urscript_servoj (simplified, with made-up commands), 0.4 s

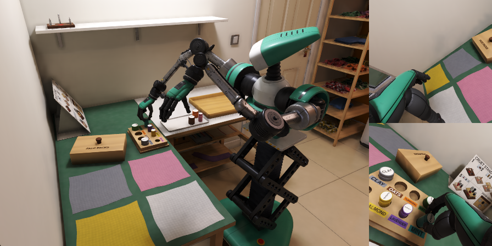R joints -25 135 -27 91 42 15 95, 480 -555 89, 1 1 -100, 99 -10 1, 19, tips 16 29 124, 24 62 125, 5 64 126, -10 43 56, -22 42 51. L joints 98 10 -54 81 48 -107 52, 566 -4 375, 0 1 -100, -100 0 0, 96, tips 15 12 123, 21 -106 124, 4 -106 125, -13 -107 122, -28 -104 102. Torso joints 244. Base. Camera 992 795 815, -45 -76 -47, -86 50 0
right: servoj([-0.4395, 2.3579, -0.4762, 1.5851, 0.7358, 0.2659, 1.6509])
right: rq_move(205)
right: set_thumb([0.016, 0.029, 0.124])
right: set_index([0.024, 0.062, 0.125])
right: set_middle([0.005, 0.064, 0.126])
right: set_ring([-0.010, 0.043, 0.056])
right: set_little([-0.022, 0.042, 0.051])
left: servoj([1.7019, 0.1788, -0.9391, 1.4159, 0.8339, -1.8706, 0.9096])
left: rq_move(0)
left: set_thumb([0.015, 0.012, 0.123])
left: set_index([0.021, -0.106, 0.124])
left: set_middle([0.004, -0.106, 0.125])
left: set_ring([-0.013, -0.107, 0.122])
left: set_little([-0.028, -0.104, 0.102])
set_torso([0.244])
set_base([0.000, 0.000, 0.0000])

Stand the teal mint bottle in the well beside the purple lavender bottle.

right: servoj([-0.4424, 2.3484, -0.4707, 1.5849, 0.7342, 0.2589, 1.6446])
right: rq_move(244)
right: set_thumb([0.017, 0.043, 0.120])
right: set_index([0.023, 0.055, 0.123])
right: set_middle([0.005, 0.056, 0.123])
right: set_ring([-0.011, 0.043, 0.055])
right: set_little([-0.021, 0.042, 0.051])
set_base([0.000, 0.000, -0.0003])
